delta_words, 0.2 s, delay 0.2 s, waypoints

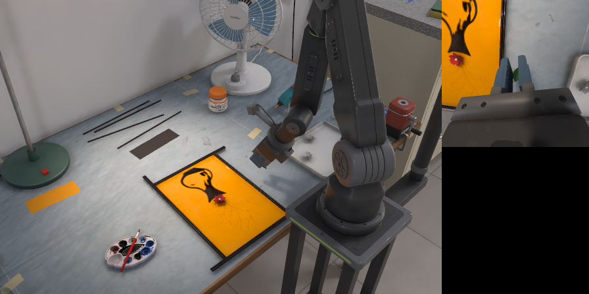R 103 795 902, -40 87 29, 58 0 82, 13. Camera 861, 0 64 77, 100 0 0

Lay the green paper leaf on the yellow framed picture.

R left 87 down 13 near 18 ccw 1 close 2
